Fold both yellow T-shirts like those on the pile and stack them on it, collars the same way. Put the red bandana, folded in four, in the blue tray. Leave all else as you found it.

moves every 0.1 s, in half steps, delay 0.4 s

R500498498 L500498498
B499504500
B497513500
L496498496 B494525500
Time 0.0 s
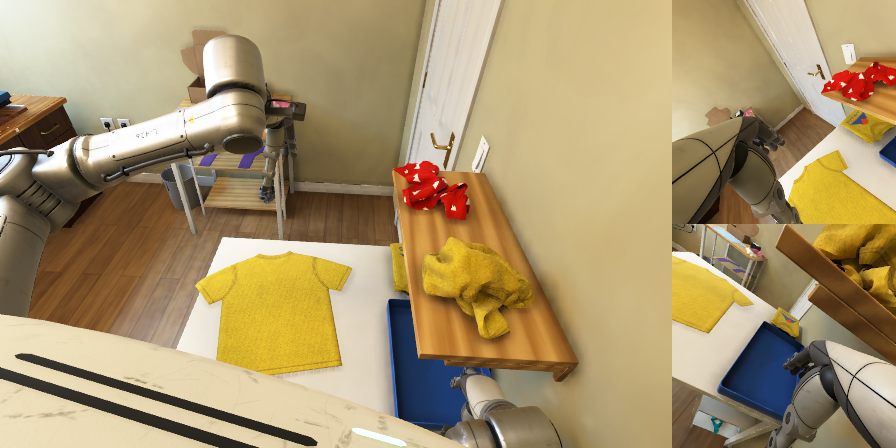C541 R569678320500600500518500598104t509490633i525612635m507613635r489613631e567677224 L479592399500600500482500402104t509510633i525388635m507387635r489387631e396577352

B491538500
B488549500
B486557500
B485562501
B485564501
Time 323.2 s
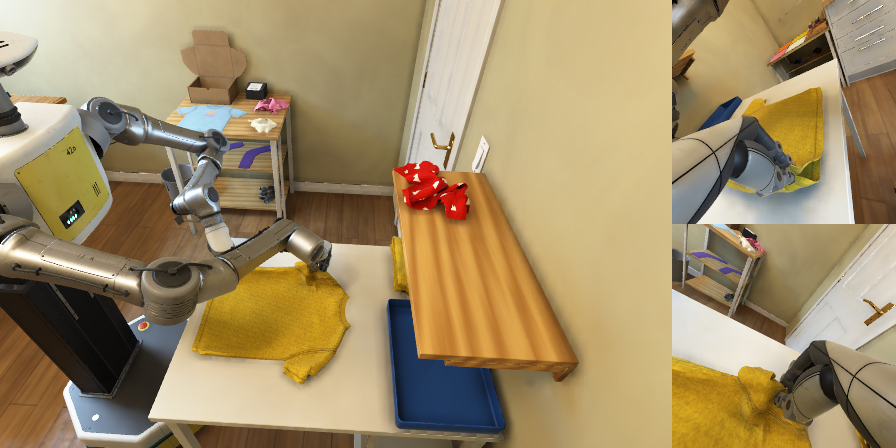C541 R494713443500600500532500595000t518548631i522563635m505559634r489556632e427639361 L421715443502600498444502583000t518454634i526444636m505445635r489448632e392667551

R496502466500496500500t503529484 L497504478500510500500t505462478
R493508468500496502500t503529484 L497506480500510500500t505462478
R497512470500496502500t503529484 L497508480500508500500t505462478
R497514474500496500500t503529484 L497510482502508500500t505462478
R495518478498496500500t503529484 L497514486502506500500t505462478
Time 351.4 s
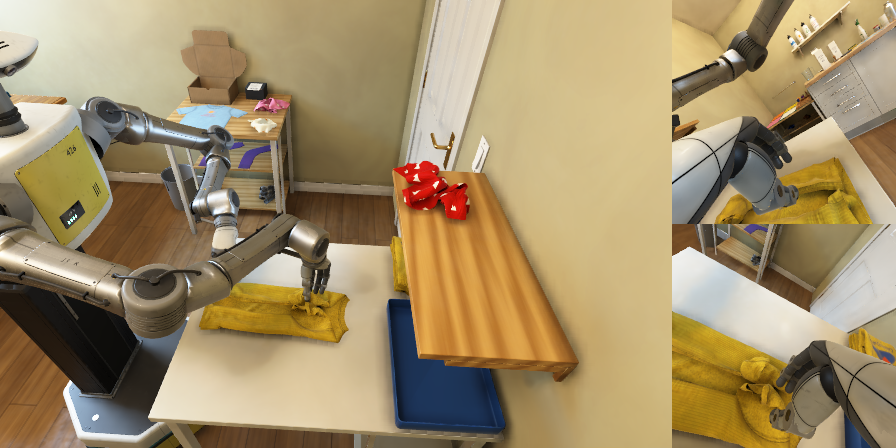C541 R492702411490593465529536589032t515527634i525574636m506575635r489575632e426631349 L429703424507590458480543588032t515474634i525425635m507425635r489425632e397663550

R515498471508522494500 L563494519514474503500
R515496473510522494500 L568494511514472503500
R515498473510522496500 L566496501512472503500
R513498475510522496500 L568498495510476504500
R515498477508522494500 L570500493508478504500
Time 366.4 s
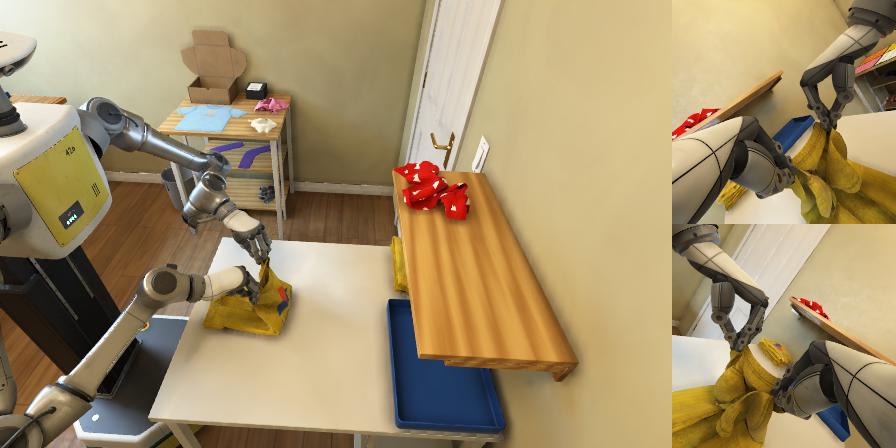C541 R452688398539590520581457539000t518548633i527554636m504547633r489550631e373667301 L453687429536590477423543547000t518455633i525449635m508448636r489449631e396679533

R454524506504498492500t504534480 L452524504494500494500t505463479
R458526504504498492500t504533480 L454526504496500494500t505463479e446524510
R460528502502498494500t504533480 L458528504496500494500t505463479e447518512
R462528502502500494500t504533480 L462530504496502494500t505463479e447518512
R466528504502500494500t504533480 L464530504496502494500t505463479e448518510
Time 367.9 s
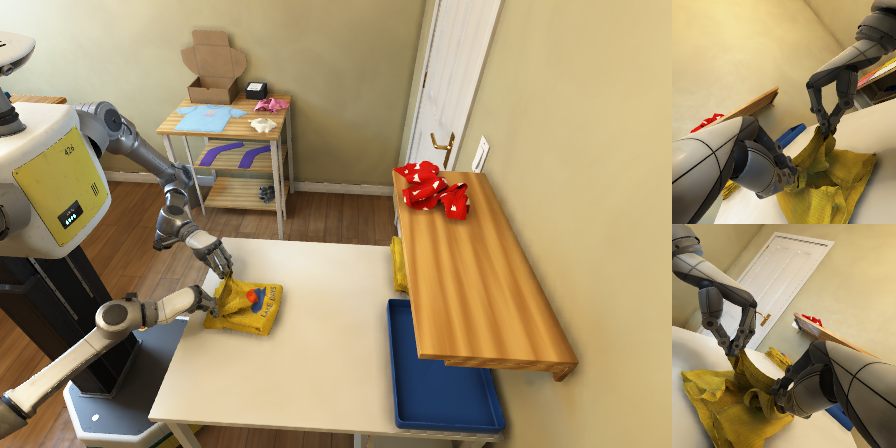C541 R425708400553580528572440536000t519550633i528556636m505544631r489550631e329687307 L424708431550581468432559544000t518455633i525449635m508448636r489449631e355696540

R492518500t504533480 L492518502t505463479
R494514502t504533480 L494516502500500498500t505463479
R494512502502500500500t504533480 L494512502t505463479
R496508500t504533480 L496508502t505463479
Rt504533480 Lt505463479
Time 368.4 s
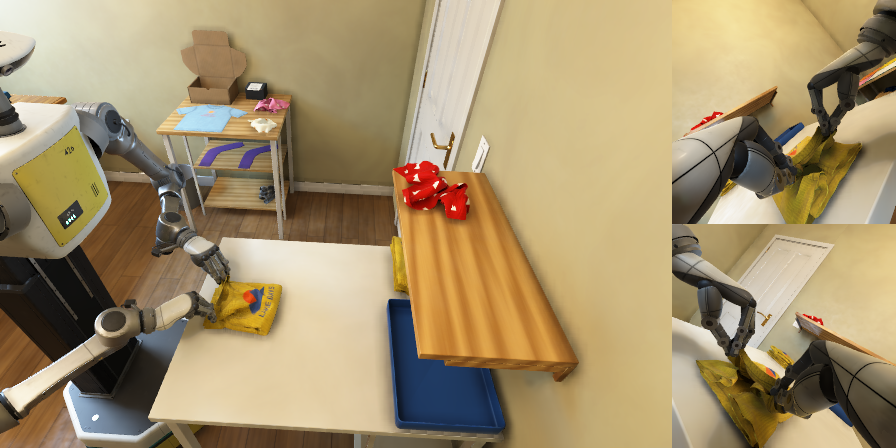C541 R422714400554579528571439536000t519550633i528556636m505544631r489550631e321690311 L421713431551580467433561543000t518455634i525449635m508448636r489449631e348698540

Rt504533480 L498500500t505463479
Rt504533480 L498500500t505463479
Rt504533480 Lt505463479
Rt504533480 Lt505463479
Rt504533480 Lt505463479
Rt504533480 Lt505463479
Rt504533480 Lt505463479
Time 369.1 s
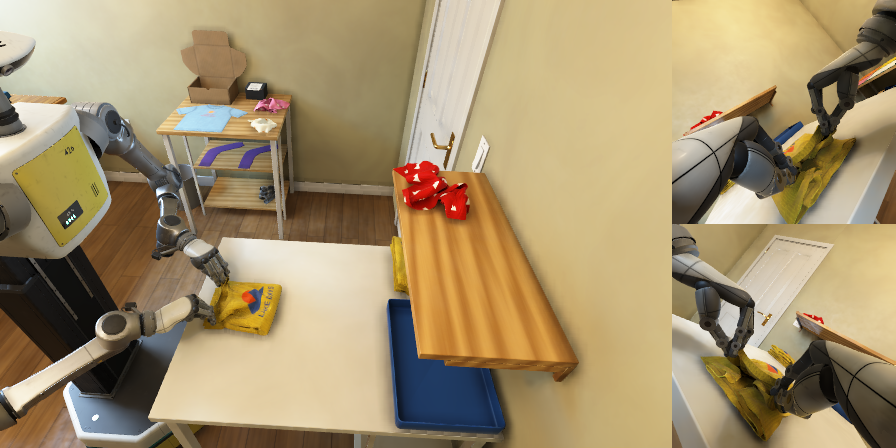C541 R421716400554579529571439535000t519550633i528556636m505544631r489550631e318692313 L420717431551579467434561543000t518455634i525449635m508448636r489449631e345698540

Rt504533480 Lt505463479
Rt504533480 Lt505463479
Rt504533480 Lt505463479
Rt504533480 Lt505463479
Rt504533480 Lt505463479
Rt504533480 Lt505463479
Rt504533480 Lt505463479
Rt504533480 Lt505463479
Rt504533480 Lt505463479
Rt504533480 Lt505463479
Rt504533480 Lt505463479
Rt504533480 Lt505463479
Rt504533480 Lt505463479
Rt504533480 Lt505463479
Rt504533480 Lt505463479
Rt504533480 Lt505463479
Rt504533480 Lt505463479
Rt504533480 Lt505463479
Rt504533480 Lt505463479
Rt504533480 Lt505463479
Rt504533480 Lt505463479
Rt504533480 Lt505463479
Rt504533480 Lt505463479
Rt504533480 Lt505463479
Rt504533480 Lt505463479
Rt504533480 Lt505463479
Rt504533480 Lt505463479
Rt504533480 Lt505463479
Rt504533480 Lt505463479
Rt504533480 Lt505463479
Rt504533480 Lt505463479
Rt504533480 Lt505463479
Rt504533480 Lt505463479
Rt504533480 Lt505463479
Rt504533480 Lt505463479
Rt504533480 Lt505463479
Rt504533480 Lt505463479
Rt504533480 Lt505463479
Rt504533480 Lt505463479
R496500502t504533480 Lt505463479
R494502504t504533480 L496500506t505463479
R490504504t504533480 L492504510t505463479
R488504503t504533480 L492504510t505463479
R488504503t504533480 L492504508t505463479
Rt504533480 L496502506t505463479
Rt504533480 Lt505463479e502496504
Rt504533480 Lt505463479
Rt504533480 Lt505463479
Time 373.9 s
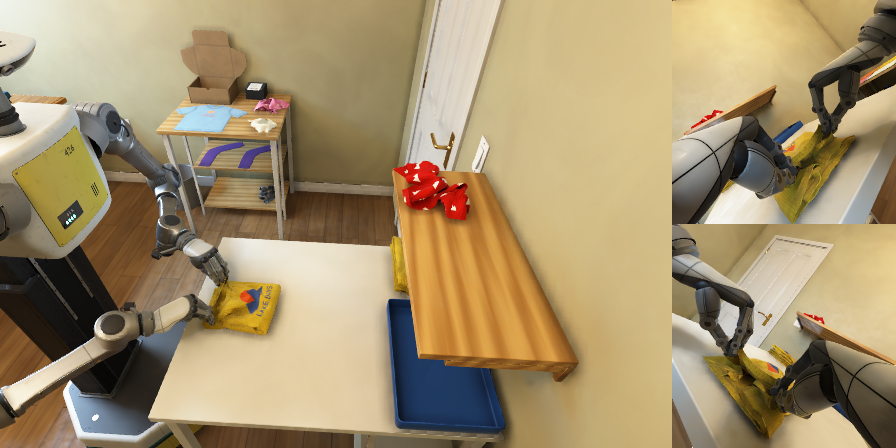C541 R420717401554579529571439535000t519550633i528556636m505544631r489550631e315692314 L419717433551579467434561543000t518455634i525449635m508448636r489449631e344698541

Rt504533480 Lt505463479
Rt504533480 Lt505463479
Rt504533480 Lt505463479
Rt504533480 Lt505463479
Rt503530483i491476488m501498498r500502500 Lt504465481i494520490m497511493r500498500
R496498498t501514492i495489495m501507501r500508501 L496498502t501481491i497506496m498500497r500491501
Rt497489500i498508500m501522504r500517501 L494498502t498506499i500488500m499486500r500486501
R492498498t496475502i498513499m500523504r500520500 L492496502t497520501i500479500m499482500r500483500
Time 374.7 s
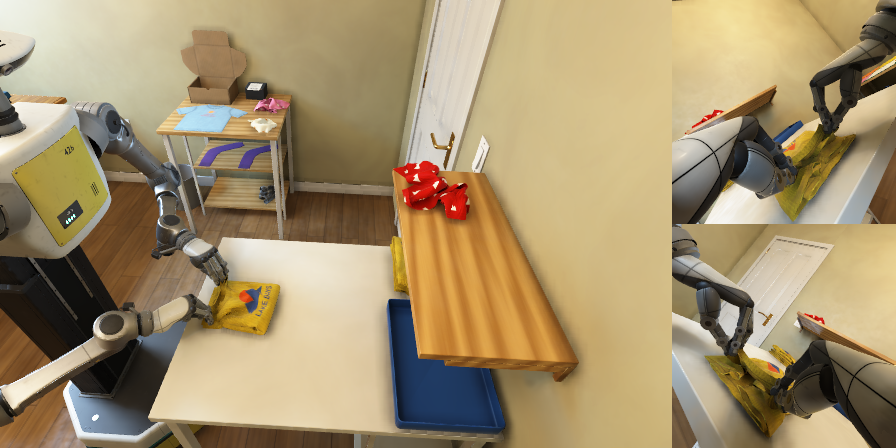C541 R419718401554579529571439535000t519550633i528556636m505544631r489550631e315692315 L419718433551579467434561543000t518455634i525449635m508448636r489449631e343697541

R490496498t495471503i498518498m500519503r500514500 L492496504t496523502i501484501m499484500
R488494497t497481502i498514499m500513501r500509499 L490494504t497515502i500487501m499488500r500490499
R488492497t499495501i499506500 L488494505t499504500i500495500m499494500r500493500
R486494495t500501500 L486494505
R484494495r500501500 L484494507
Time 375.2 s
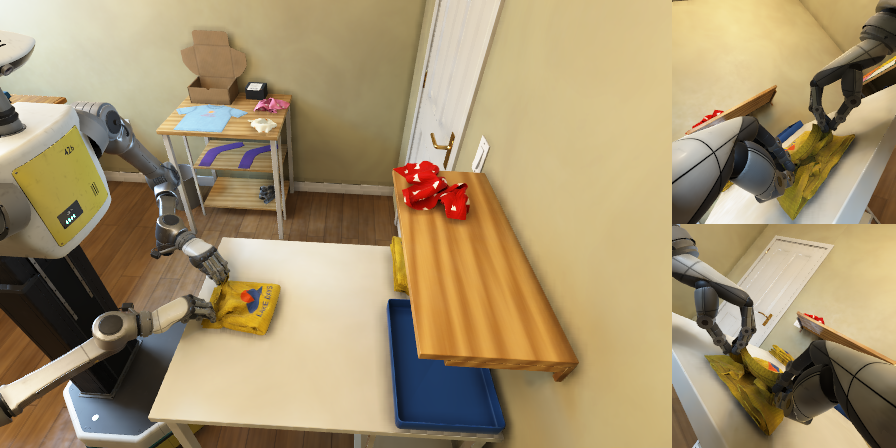C541 R419718400554579529571439535004t517543632i526563636m506562634r489566632e314692314 L418718434552579467434561543007t517460633i525438635m507436635r489436632e343697542

R482494495 L482494507m500501500
R482492495e486492493 L482494507
R480492495e484492493 L482494507
R478492495e482490493 L482492507
R478488495 L480488507
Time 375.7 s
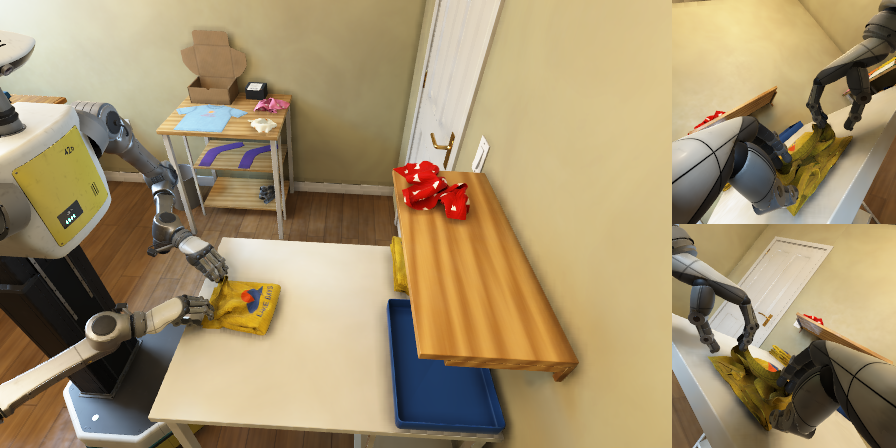C541 R415717399554579529571439535033t515526634i525575635m506575635r489575631e310691314 L415716435552579467434561543032t515473634i525425635m506425635r489425631e340696543

R480484495 L480482507
R482478495 L482478507e497492512
R484474497 L484474505e503492512
R488470497 L488470503
R492472498 L492472502
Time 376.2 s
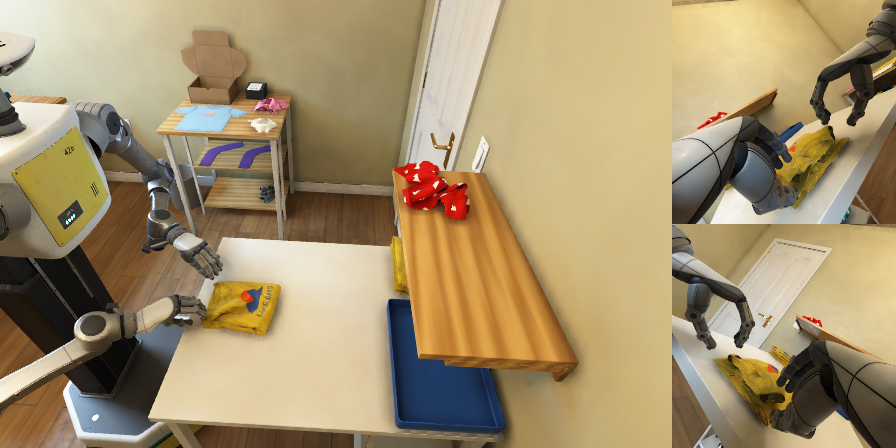C541 R411714398554579529571439535032t515527634i525575635m506575635r489575631e306688312 L411714437552579467434561543032t515474634i525425635m506426635r489425631e336695545

R496482500 L496482502
L498494502
hold
hold
R498500500
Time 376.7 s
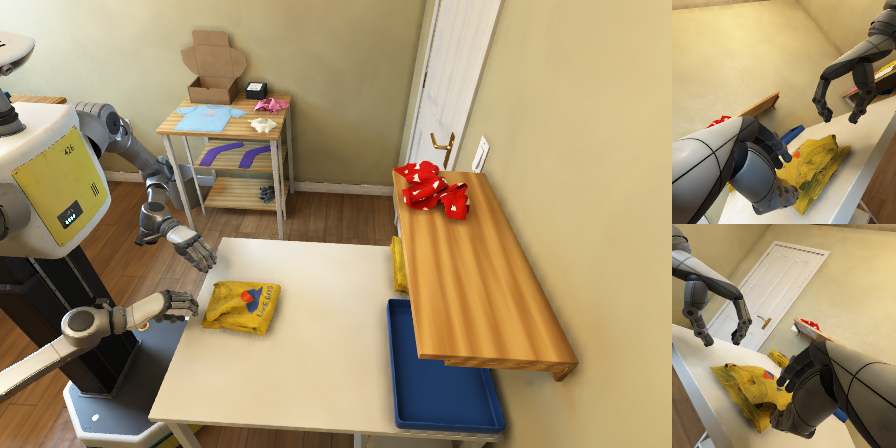C541 R407708397554579529571439535032t515527634i525575635m506575635r489575631e305685308 L407708438552579467434561543032t515474634i525425635m506426635r489425631e336694547

hold
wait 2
L504496498502504502500t500501500i500499500m500498500r500499500
L510494498504508504500t499504500i500495500m500495500r500495500
L516492497504512506500t499508500i500492500m500492500r500492500
L520490497506514506500t498510500i500490500m500490500r500490500
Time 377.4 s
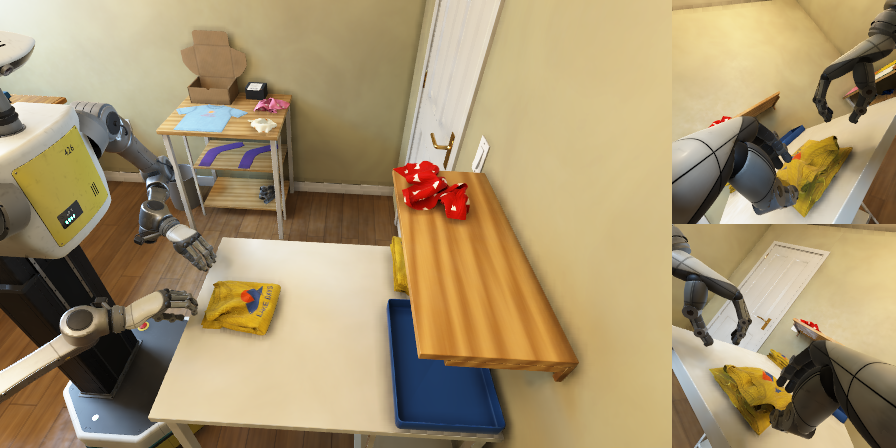C541 R407707397554579529571439535032t515527634i525575635m506575635r489575631e306684308 L407707438552579467434561543032t515474634i525425635m506426635r489425631e336693547

L524490495508516508500
L526490493510518508500
L528490491512520511500
L531490489512522511500
L533490487512524511500
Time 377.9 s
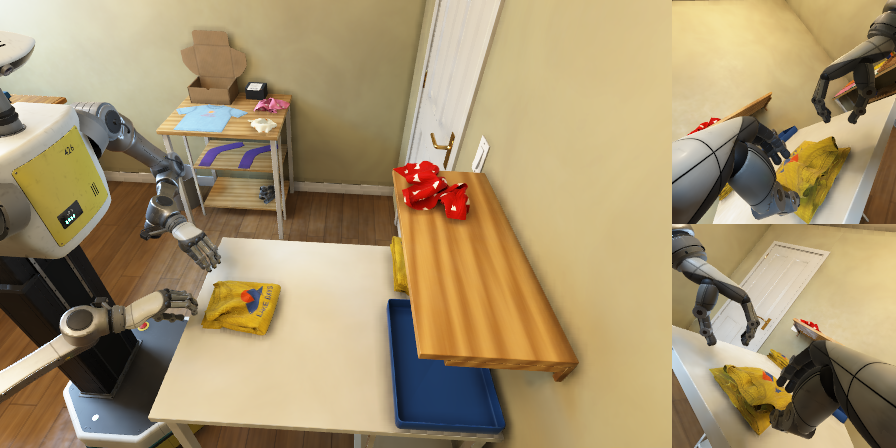C541 R407708397554579529571439535032t515527634i525575635m506575635r489575631e306684308 L410706437546582466435557550047t513481634i525417636m506418635r489417631e346691550

L533494487511524513500
L535494486513524513500
L535494484513526513500
L535496482515528513500
L535496480515528513500
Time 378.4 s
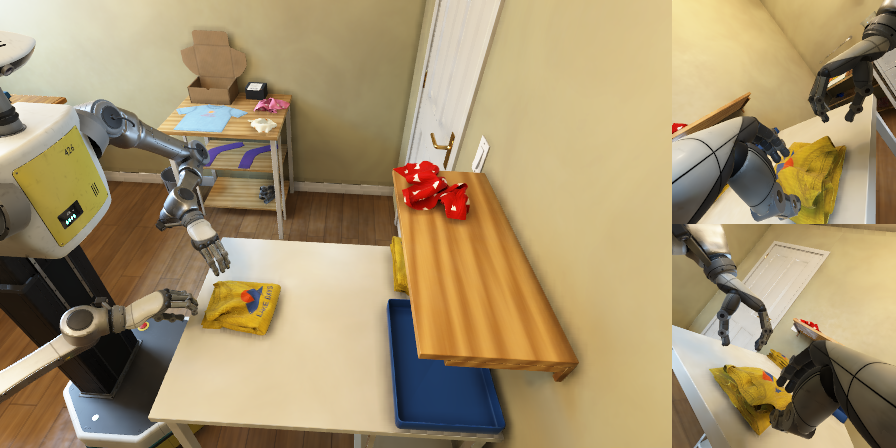C541 R407708397554579529571439535032t515527634i525575635m506575635r489575631e306684308 L419705434530590468442544569055t513485634i525414635m506414635r489413631e371680554

L537498476518528509500e601406471
L535502470518528507500e598410456
L536506466518526507500e593414444
L534510463518526507500
L532510465518526505500
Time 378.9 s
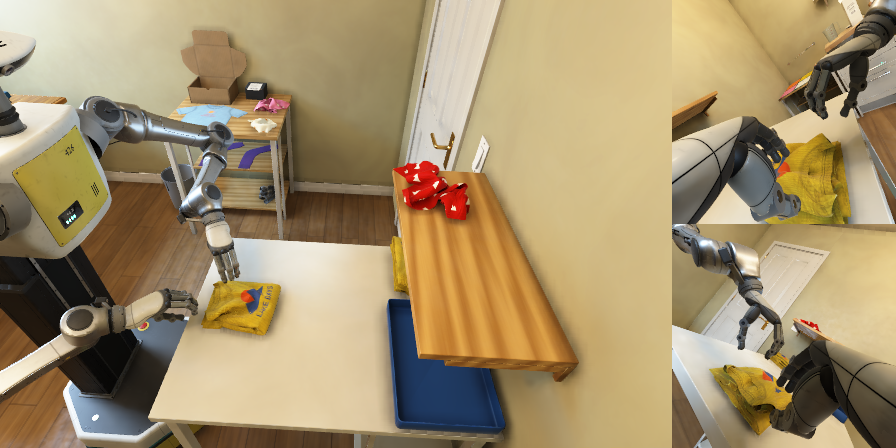C541 R407708397554579528571439535032t515527634i525575635m506575635r489575631e305684308 L428705430513596475457528586055t513485634i525414635m506414635r489413631e397660552

L527514469518524505500
L521516473516524505500
L517516479514522505500
L513518487512516503500
L508522492508512502500
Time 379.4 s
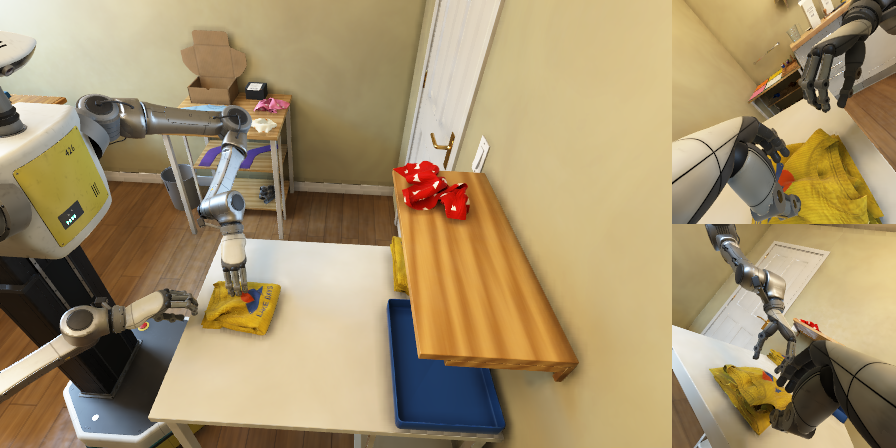C541 R407708397554579529571439535032t515527634i525575635m506575635r489575631e305684308 L436707422505599488477513596055t513485634i525414635m506414635r489413631e420638537

L504528496
L502530498502502500500
L502532500
L500526500
L500514502
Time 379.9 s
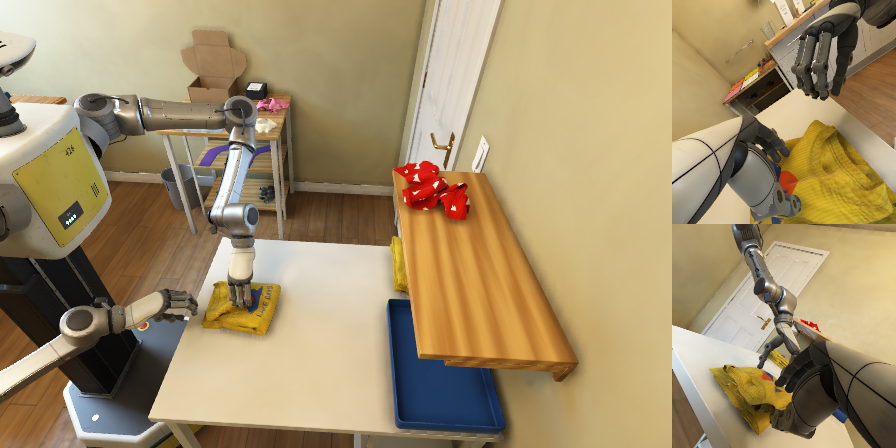C541 R407708397554579529571439535032t515527634i525575635m506575635r489575631e305684308 L441713417500600499494501600055t513485634i525414635m506414635r489413631e431623521

L498504502
hold
hold
hold
hold
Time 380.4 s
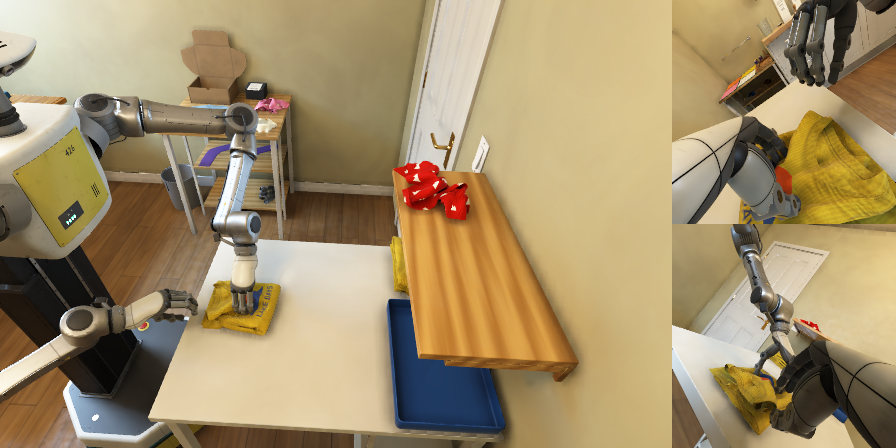C541 R407708397554579529571439535032t515527634i525575635m506575635r489575631e305684308 L441720417500600500494500600055t513485634i525414635m506414635r489413631e431627518

hold
hold
L498502502
L498504502
L498504500
L498504500
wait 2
L498500502
L498502502
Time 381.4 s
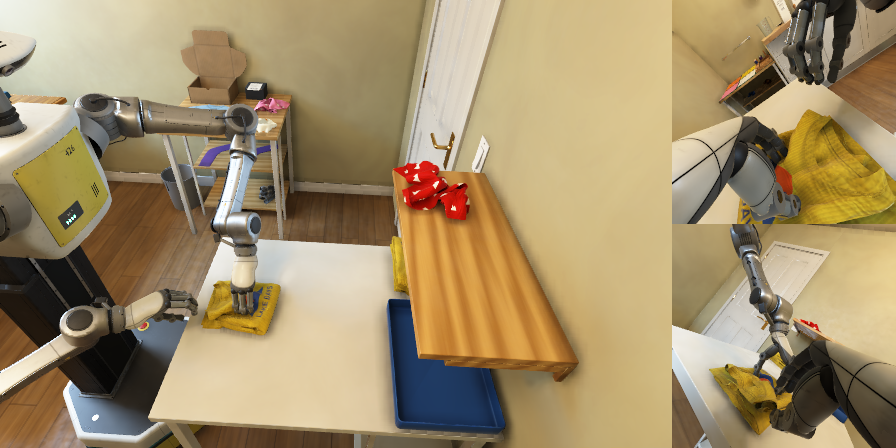C541 R407708397554579529571439535032t515527634i525575635m506575635r489575631e305684308 L441721417500600500494500600055t513485634i525414635m506414635r489413631e431628518

hold
hold
hold
hold
L500500504500496500500i499500500
L501502512500492500500t500499500
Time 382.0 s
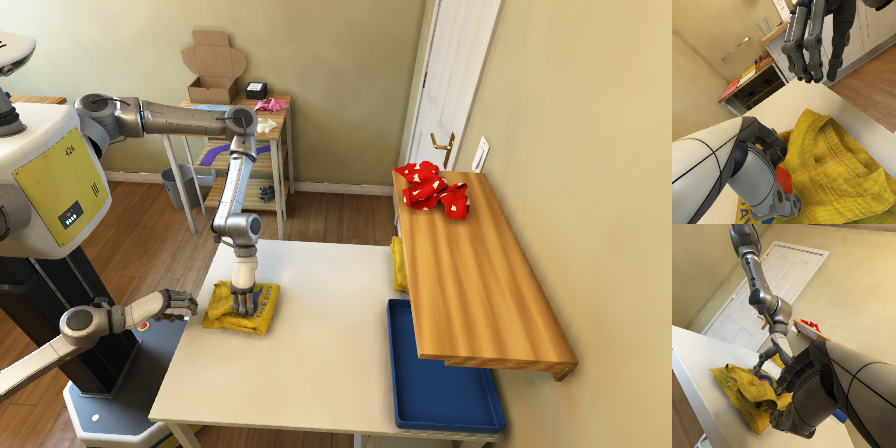C541 R407708397554579529571439535032t515527634i525575635m506575635r489575631e305684308 L441721417500600500494500600055t513485634i525414635m506414635r489413631e431629518

L503504520500486500500
L505506528500478500500
L507506532500474500500
L508504536500470500500t500501500
L510504541500468498500
L512504545500464498500t500502500i501501500
L512504547500464500500
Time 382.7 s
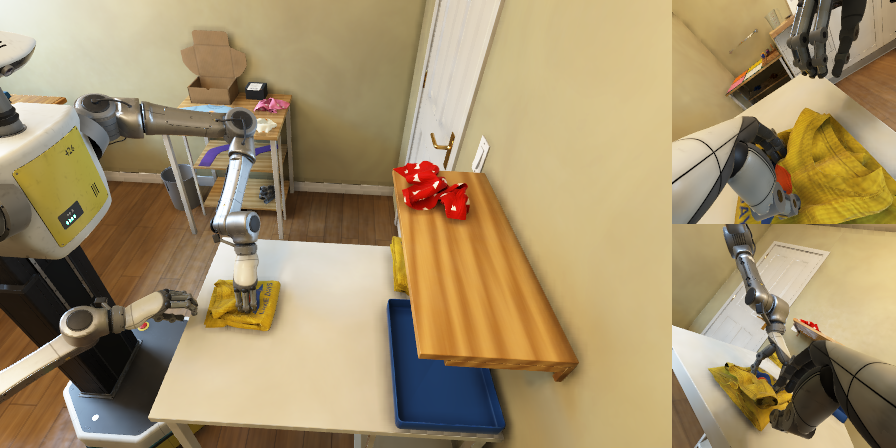C541 R407708397554579529571439535032t515527634i525575635m506575635r489575631e305684308 L442722420500600500484500599054t513483634i524414635m506413635r489413631e428634524

L512504547500464500500m501501500
L510506544500464500500t500502500
L510506542500466498500
L510504541500468498500t500503500
L508504536500470500500
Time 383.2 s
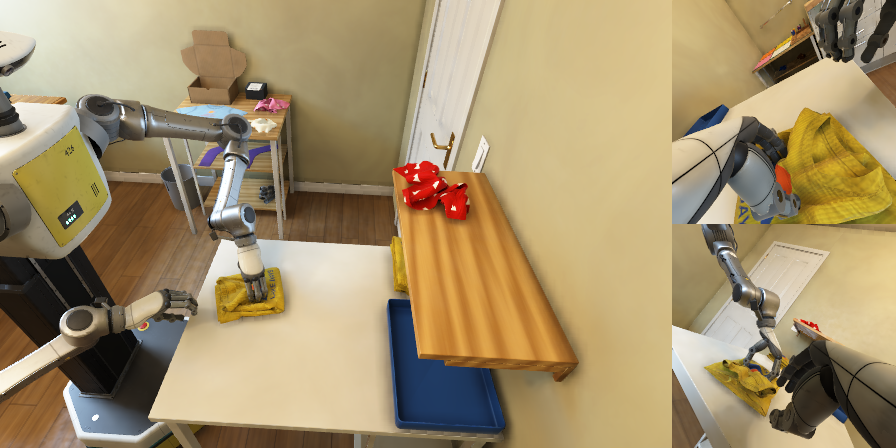C541 R407707397554579529571439535032t515527634i525575635m506575635r489575631e305684308 L445722429500600500459500591054t513483634i525414635m506413635r489413631e419645535

L507504532500476500500i499501500
L505506526502480500500m499500501
L503506518502486500500
hold
Lt500501501m499500500
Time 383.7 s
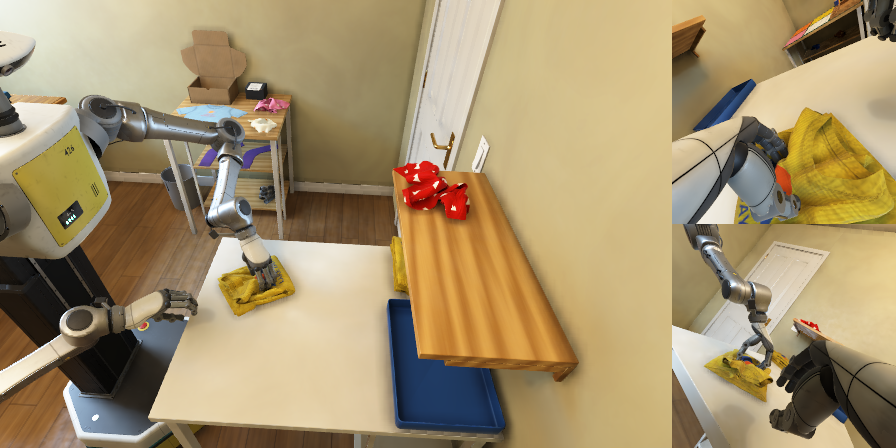C541 R407707397554579529571439535032t515527634i525575635m506575635r489575631e305684308 L448723439500600499434501575054t513484634i525414635m507414635r489413631e410652543

hold
Li500499500
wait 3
Lm500500499
Lt500501500
Lm501500500
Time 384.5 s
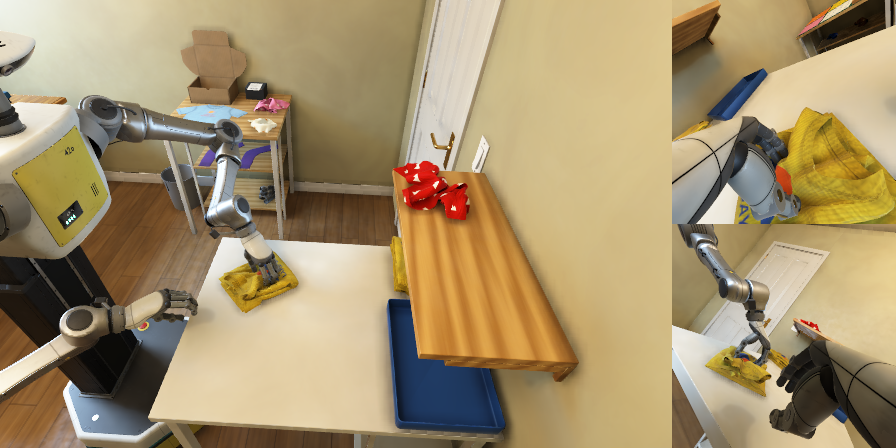C541 R407707397554579529571439535032t515527634i525575635m506575635r489575631e306684308 L449723443500600500425500566055t513485634i525414635m506414635r489413631e408654544

Lm501500500
hold
hold
hold
hold
hold
Lm500500501
hold
Lt500501500m499500501
Lt500501499
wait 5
Lt500500501m500500499
hold
hold
hold
L498504504500498500500
L502504508500494500500
L503504514500490500500i501499500m500500501
L507506520500486500500
L509506526500482500500m501500501
L511504531500478500500
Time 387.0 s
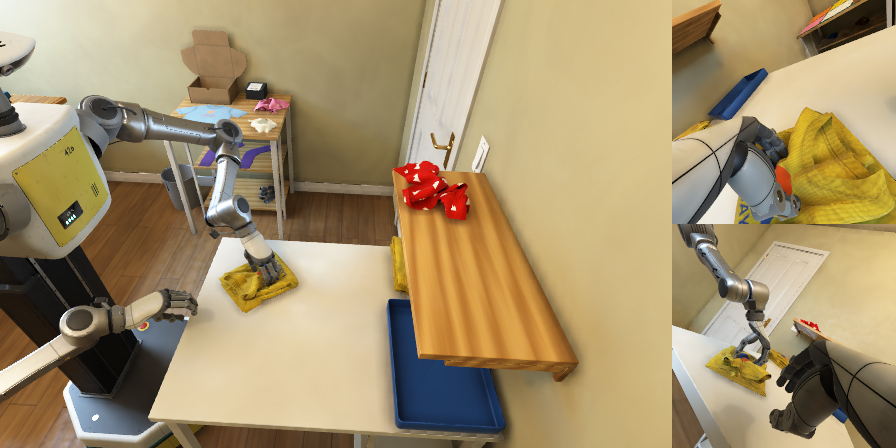C541 R407707397554579529571439535032t515527634i525575635m506575635r489575631e306684308 L450723444500600500424500566054t513484634i525414635m506414635r489413631e408654544

L510504535500476500500i499500500
L512506537500472500500
L512506539500470500500m499500500
L512504541500470500500
L512504543502470500500i500501500
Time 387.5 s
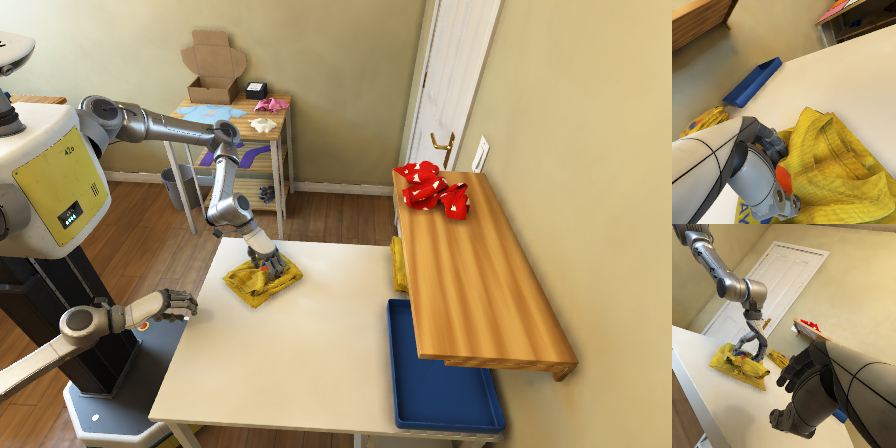C541 R407707397554579529571439535032t515527634i525575635m506575635r489575631e305684308 L452723449500600500415500553055t513484634i526413635m507413636r489413631e405656546

L512506545502468500500
L512506545500468500500m500501499
L512504545500468500500
L510504544502468500500
L510504544502470500500
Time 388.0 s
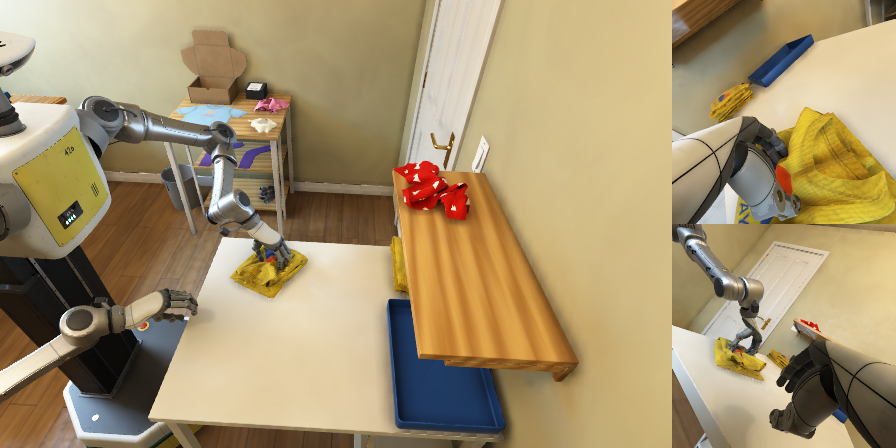C541 R407707397554579529571439535032t515527634i525575635m506575635r489575631e306684308 L456723459500600500404500529055t513484634i525414635m507414636r489413631e401658549

L508506542502472498500
L508504540502474498500i499499500m499499501
L506504536500476500500
L506506534500478500500
L505506530502480500500
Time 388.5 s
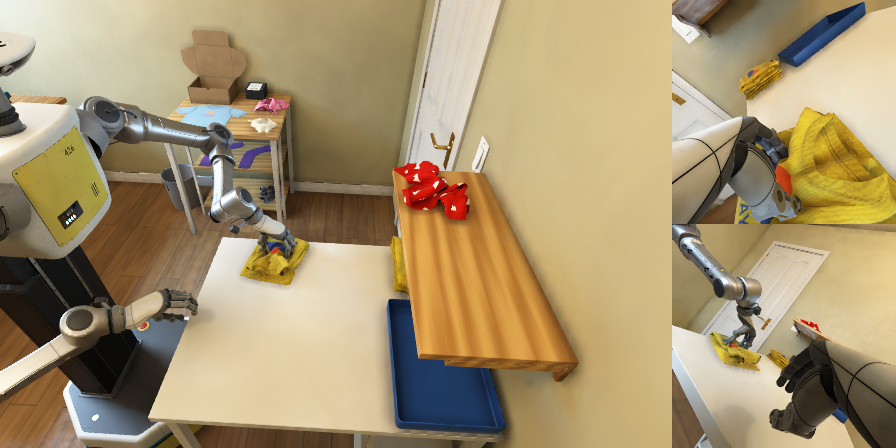C541 R407707397554579529571439535032t515527634i525575635m506575635r489575631e306684308 L459723470500600500400500502054t513485634i525415635m507414635r489413631e397661551

L503504524502484500500
L501504518500488500500t500499500
Li501499501m501500500
hold
hold
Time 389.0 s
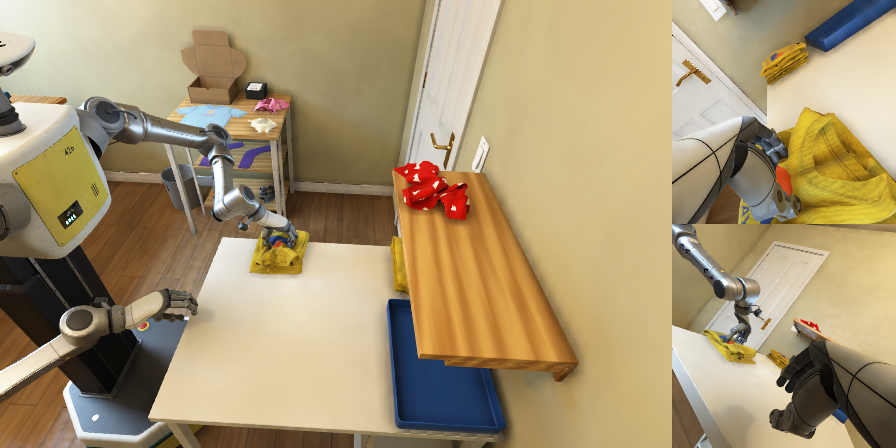C541 R407707397554579529571439535032t515527634i525575635m506575635r489575631e306684308 L461723478500600500402500482055t513485634i524414635m506414635r489413631e395662552

hold
Lt500499500
Lt500498500
Li500499500
Li500499499m500499500
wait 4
Lm499500501
hold
hold
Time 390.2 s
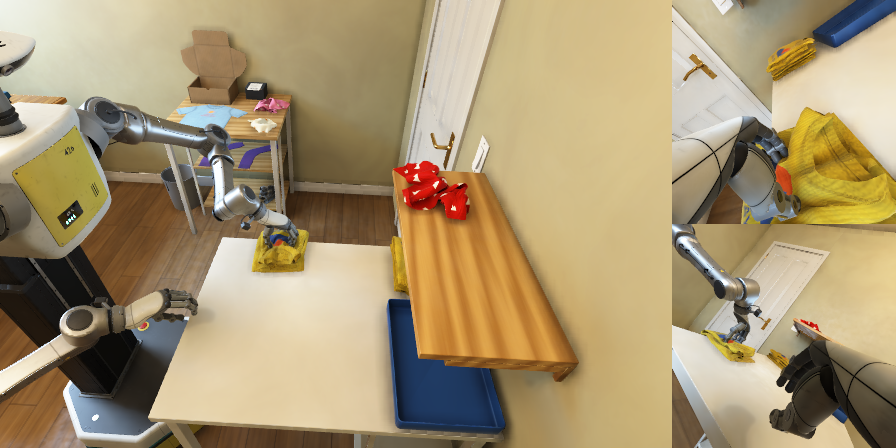C541 R407707397554579529571439535032t515527634i525575635m506575635r489575631e306684308 L461723479500600500402500478055t513485634i525414635m507414635r489413631e394663552

hold
Lm500499500
Lt500498500i499500501
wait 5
Li501500500m500499500
Lt500497500
Lt500497499
hold
hold
Li500499499
Lt500499500
hold
Lt500499501
Lm500500499
Lt500499501
Li500500501
Lt500500501m500500501
Lt500501500
L498502502
L498494502t500500499
L498484502
L498472500i499500500
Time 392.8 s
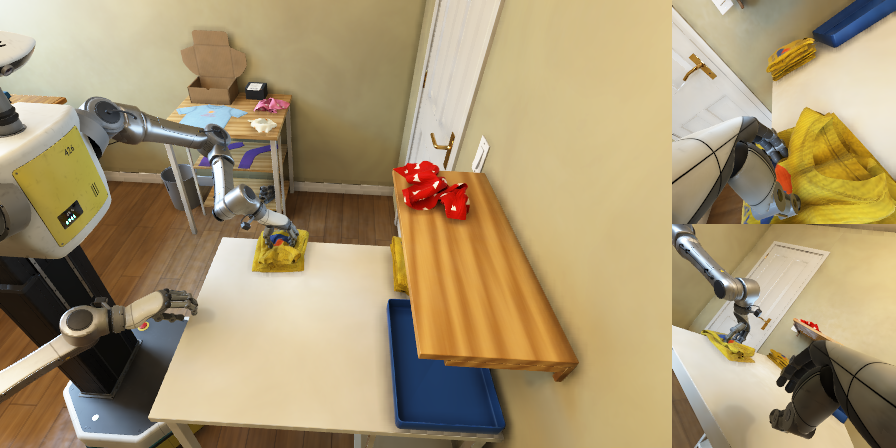C541 R407707397554579529571439535032t515527634i525575635m506575635r489575631e306684308 L462723479500600500402500479054t513484635i525414636m506414635r489413631e394663552

L498464498
L498458498t500501500
L498454500502502498500i501500500e512474507
L496452500502504496500i501500500e508474510
L492454498502508492500e501480512
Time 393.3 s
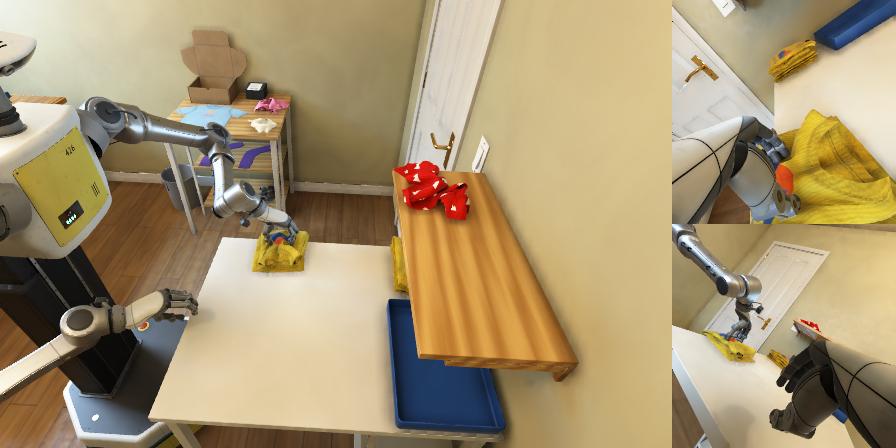C541 R407707397554579529571439535032t515527634i525575635m506575635r489575631e306684308 L461719480500600500402500479054t513484634i525414636m506414635r489413631e395661553

L484458493503510488500e497486512
L480460493503510488500
L478462491502510490500
L478468491500510490500
L482476493500508492500
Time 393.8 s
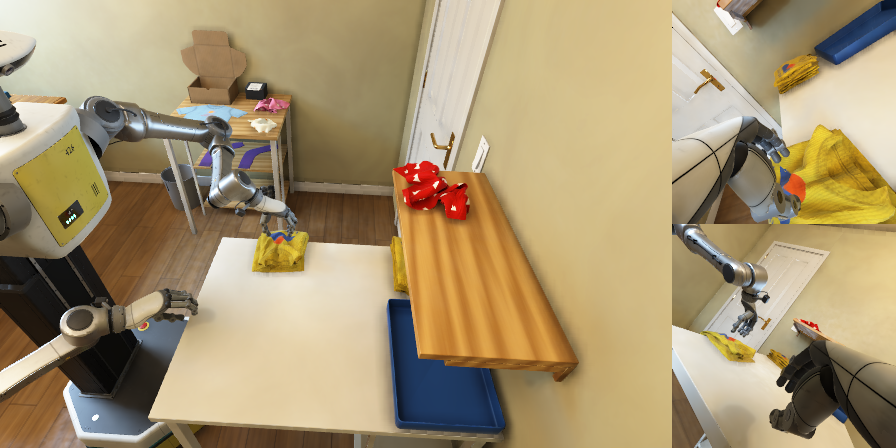C541 R407708397554579529571439535032t515527634i525575635m506575635r489575631e305684308 L461707479504600501402504483055t513484634i525414636m506414635r489413631e396656555

L486484495500504494500
L492492496500502498500
L496498498
hold
hold
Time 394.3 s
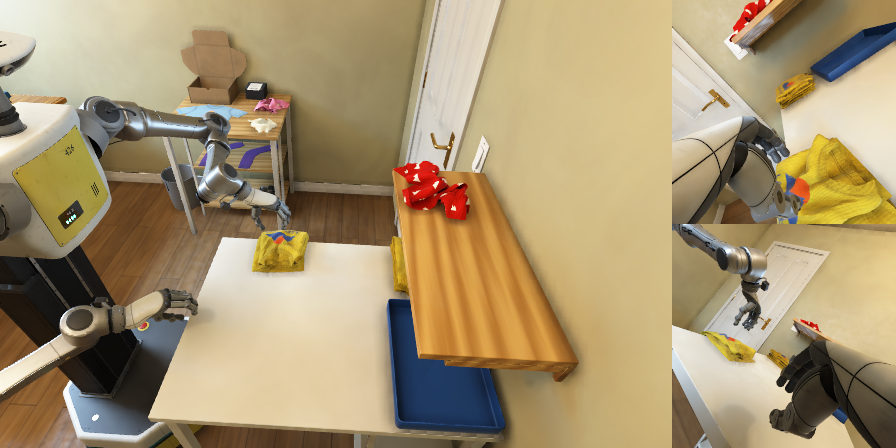C541 R407707397554579529571439535032t515527634i525575635m506575635r489575631e305684308 L456699478513599502401513491055t513484634i525414636m506414635r489413631e394654558

L504498498502504500500t500497501i500503500m500503500r500503500
L508498494502508502500t501494501i500507500m500507500r500506500
L512498493500512502500t501491500i500510500m500509500r500509500
L516500491500514502500t501495500i500506500m500505500r500505500
L518500491500518502500t501496500i500505500m500505500r500505500
L521502489500520504500t500499500i500502500m500501500r500504500
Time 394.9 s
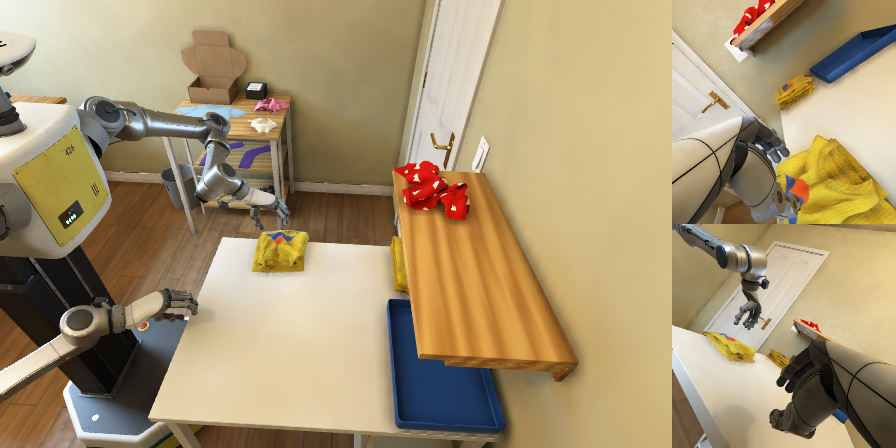C541 R407707397554579529571439535032t515527634i525575635m506575635r489575631e305684308 L456699477514599501401514491055t513484634i525414636m506414635r489413631e395654558

L523504487500520504500t501491498i499507498m500503499
L523506487502522504500t500499500i500501500m500501500r500501500
L523508487502524504500t500496500i500502500m500501500e516476499
L523508487500526504500t500490498i500505499m500503499e514476499
L521510487500526506500t500501500i500499500m500501500
